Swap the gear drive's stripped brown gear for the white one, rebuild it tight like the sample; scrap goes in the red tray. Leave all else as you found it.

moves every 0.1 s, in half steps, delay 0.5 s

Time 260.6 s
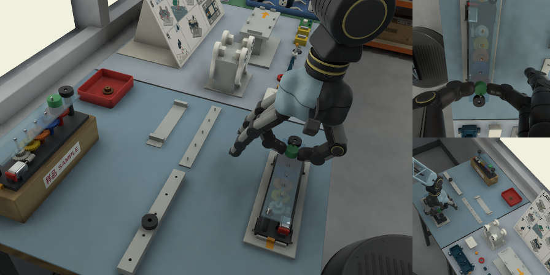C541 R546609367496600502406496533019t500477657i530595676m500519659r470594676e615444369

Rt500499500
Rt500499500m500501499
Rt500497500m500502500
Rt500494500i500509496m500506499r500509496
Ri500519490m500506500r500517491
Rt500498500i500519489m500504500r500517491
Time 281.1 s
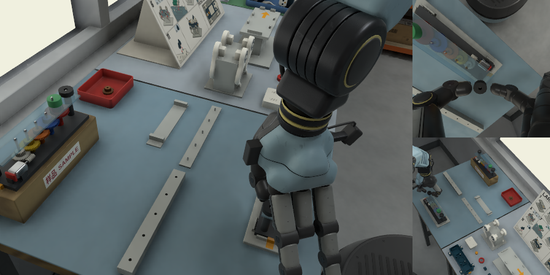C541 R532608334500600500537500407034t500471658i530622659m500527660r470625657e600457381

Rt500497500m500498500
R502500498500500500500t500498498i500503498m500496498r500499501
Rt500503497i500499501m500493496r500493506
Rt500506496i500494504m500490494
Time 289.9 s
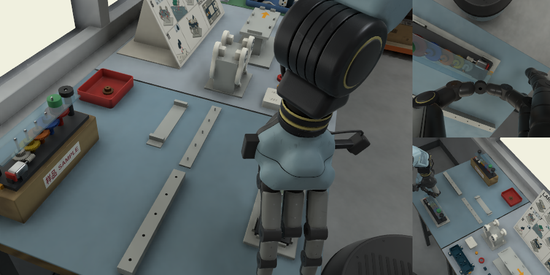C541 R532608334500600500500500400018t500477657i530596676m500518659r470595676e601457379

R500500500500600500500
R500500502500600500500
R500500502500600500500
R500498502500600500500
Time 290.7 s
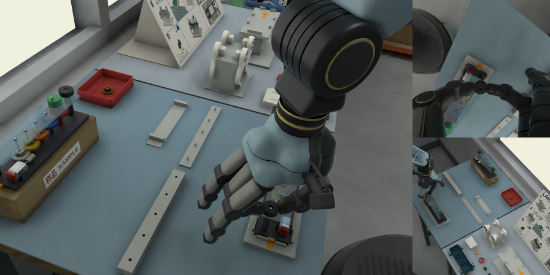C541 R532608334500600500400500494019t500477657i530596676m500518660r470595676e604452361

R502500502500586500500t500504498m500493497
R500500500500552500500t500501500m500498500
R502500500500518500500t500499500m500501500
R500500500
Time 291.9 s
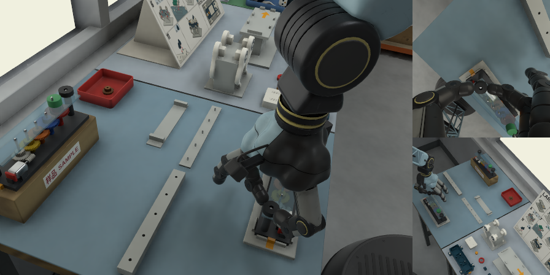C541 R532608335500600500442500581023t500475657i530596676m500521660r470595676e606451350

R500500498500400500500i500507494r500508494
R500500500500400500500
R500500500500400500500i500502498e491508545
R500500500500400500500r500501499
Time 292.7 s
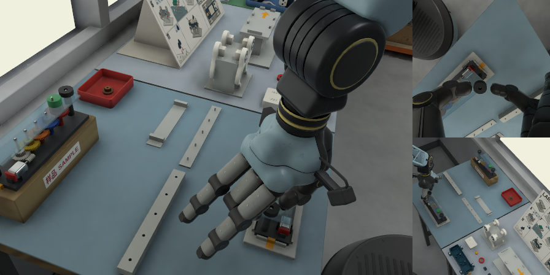C541 R532608334500600500414500450034t500471657i530623658m500527660r470624657e604453364

R502500502500400498500
R500500500500400498500
R500502500500400500500e488524556
R502500502500400500500t500502500m500498500
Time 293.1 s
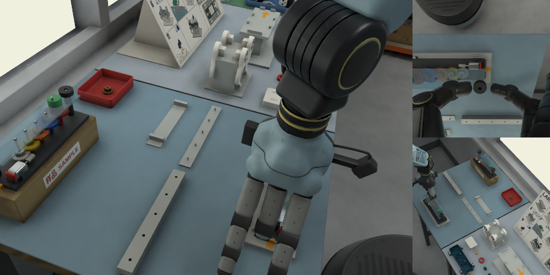C541 R532608334500600501471500404034t500471658i530624657m500527660r470625657e602455373

R502500502500400500500t500505500m500494500
R500500500500406500500t500508500m500491500
R500502500500442500500t500504500m500495500
R500502500500480500500t500502500m500495500
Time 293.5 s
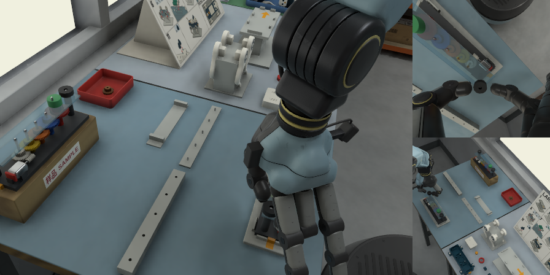C541 R532608334500600500544500410034t500471658i530624657m500527660r470625657e600458382

R502500498500498500500t500498500m500498499r500499501
Rt500501499i500495505m500494497r500494505
Rt500504497i500493506m500490495r500493506
R500500500500508500500t500505497i500493506m500490495r500493506
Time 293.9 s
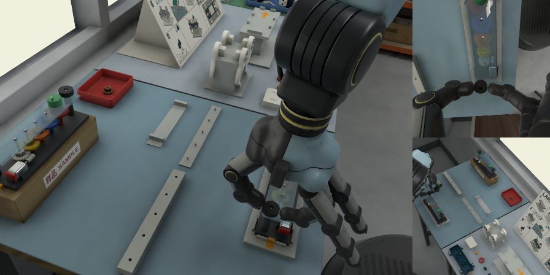C541 R532608334500600500592500460022t500476658i530624657m500521660r470625657e598463394

R500500500500542500500t500507497i500490508m500489495r500492506
R500500500500578500500t500507498i500493505r500492506
R498498498500598500500r500492506
R498498500500602500500i500497502r500492505
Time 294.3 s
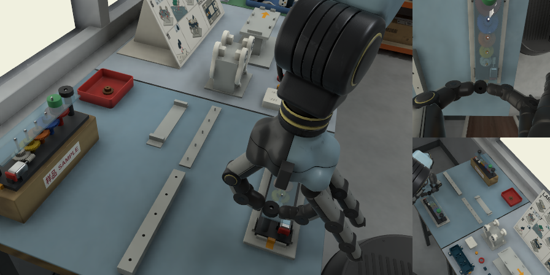C541 R532608334500600500593500463021t500475657i530623659m500519659r470622659e597464395

R498500500500600500500r500492505
R498500500498600500500
R500500500498600500500r500493504
R500500500500600500500
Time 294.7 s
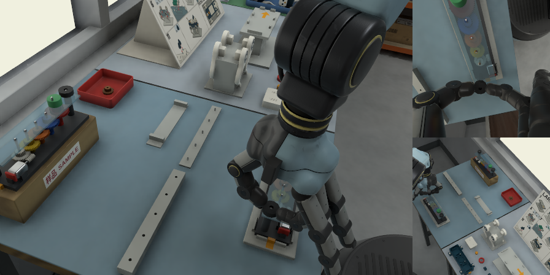C541 R532608334500600500572500431019t500476657i530610669m500518659r470613667e598462390

R500500500500600500500e506488459
R498500500500600500500i500502499r500497501
R498500500500600500500
R500500500500600500500r500497501
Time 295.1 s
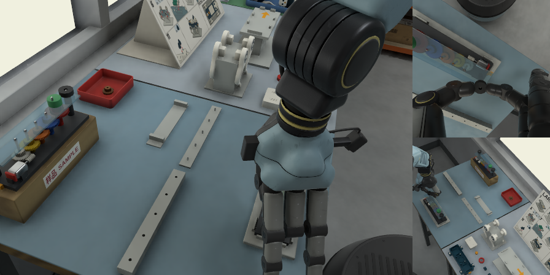C541 R532608334500600500505500400018t500477657i530606672m500518659r470604672e601457380

R500498500500600500500r500496501
R500500500500600500500
R500500500500600502500
R500498500500600502500
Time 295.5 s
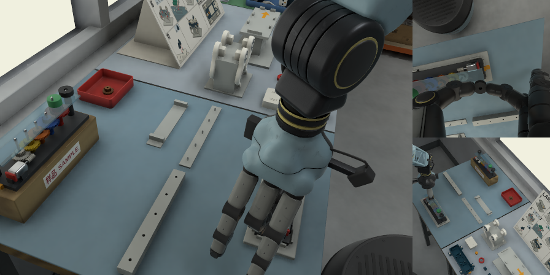C541 R532608334500600500436500423018t500477657i530607671m500518659r470599675e602454371

R500498500500600500500
R500500502500600500500
R500500500500600500500
R500500500500600500500
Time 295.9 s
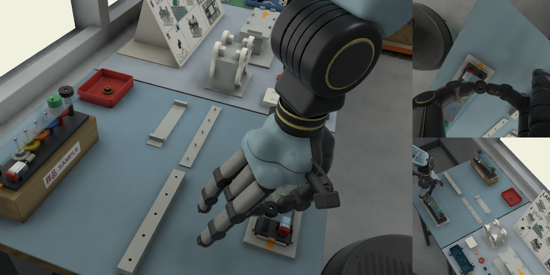C541 R532608335500600500401501487018t500477657i530608670m500518659r470594676e604453362

R500500500500594502500t500505498m500492496
R500500500500562502500t500501499m500497499
R502500500500526500500t500499500m500499500
R500500500m500500499
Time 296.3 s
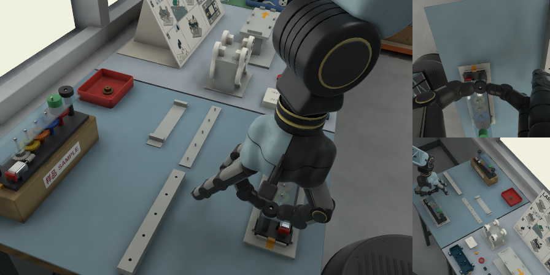C541 R532608335501600500418500558018t500477657i530608670m500518660r470594676e605452354

R500500500500492500500t500499500
R500500500500458500500t500499500m500501500e496502521
R500500500502422500500t500496500i500501499m500503500r500502499
R500500500502402500500t500493501i500506496m500507500r500511495
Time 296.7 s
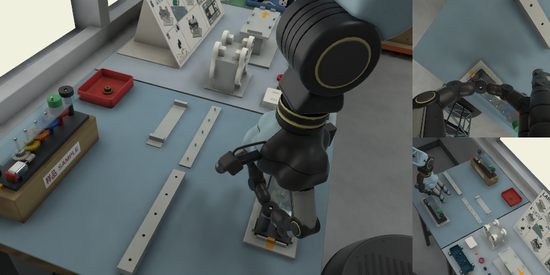C541 R532608335500600500461500592020t500477657i530608670m500519660r470594676e607451348

R500500498500400500500t500493501i500510493m500507500r500520489
R500500500500400500500t500497501i500510492
R500500500500400500500t500501500i500507494m500501500r500515490
R500500498500400500500t500501500i500505496r500511492
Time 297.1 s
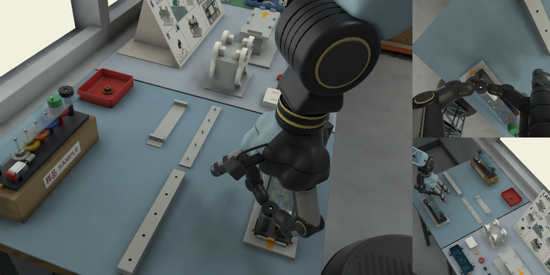C541 R532608335500600500444500583023t500475657i530608670m500521660r470594676e606451349

R500500500500402500500t500501500r500510493
R500500500500402500500
R500500498500402498500i500505496r500504497e490508543
R500500498500402498500i500505495
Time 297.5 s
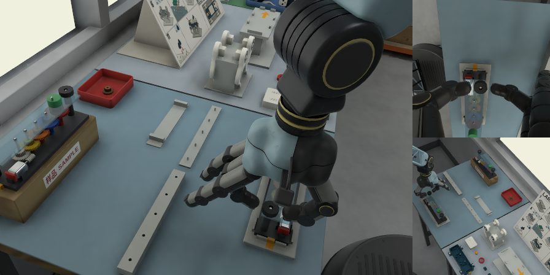C541 R532608335500600501403500523035t500469658i530615665m500528660r470612666e605452356

R502500500500402500500
R502500500500400500500i500504496
R502500500500400500500i500503497
R500500502500402500500i500503497
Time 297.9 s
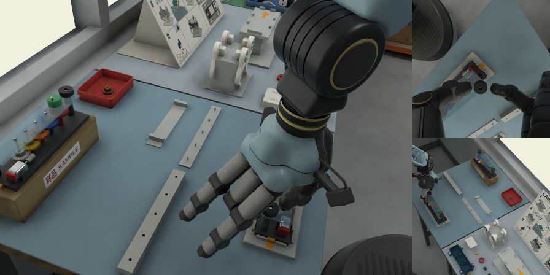C541 R532608334500600500412500452034t500470658i530620661m500527660r470624658e604453363

R502500502500402500500e489516551
R502500500500402500500i500503497
R500502500500402500500i500503497
R502500500500400500500t500502500i500506495m500498500
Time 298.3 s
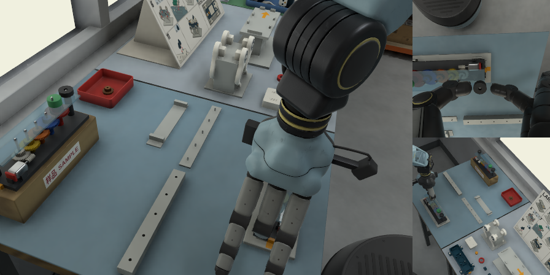C541 R532608334500600500468500405034t500470658i530620661m500527660r470624658e602455372

R502500502500400500500t500506500m500494500
R500500502500408500500t500509500m500495500
R500502500500444500500t500504500i500503497m500495500
R500502500500480500500t500497500m500495500
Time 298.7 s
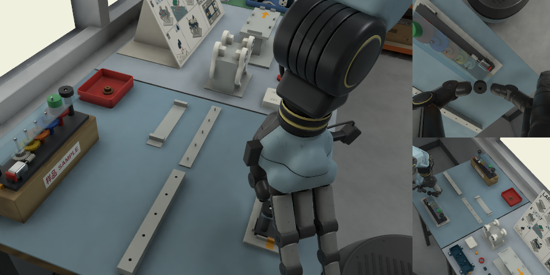C541 R532608334500600500539500408034t500470658i530618662m500527660r470624658e600458382

Rm500495500
Rt500501499i500501499m500497499r500500499
Rt500505497i500499501m500494496r500496503
Rt500508496i500495504m500491494r500493506
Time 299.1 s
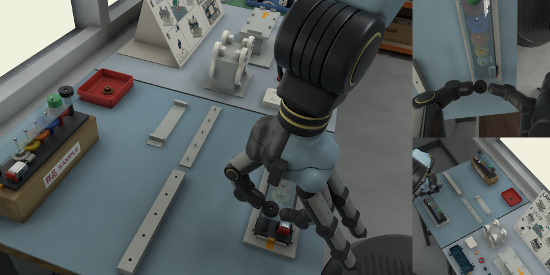C541 R532608334500600500589500454024t500476658i530624658m500523660r470624658e598463393

Ri500492506m500491495r500493506
R500498500t500508498i500491507m500490496r500494504
Rt500507498i500492506r500494504
Ri500492505r500495503
